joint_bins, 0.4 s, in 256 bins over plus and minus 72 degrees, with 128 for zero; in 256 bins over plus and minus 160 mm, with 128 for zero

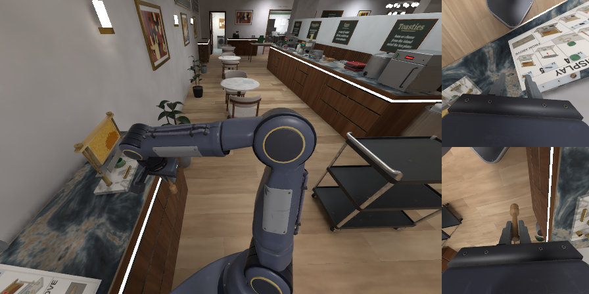R joints -32 22 8 94 -34 78 88, 426 -64 252, 20 -17 -97, 63 77 0, 14. L joints -71 30 -108 88 12 90 -5, 373 329 318, 0 0 -100, -49 87 0, 42. Torso joints 583. Base. Camera 45 -44 687, 65 -40 -65, -53 -85 0

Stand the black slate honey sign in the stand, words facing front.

128 128 128 128 128 128 128 0 137 122 128 123 124 129 126 189 128 128 128 128
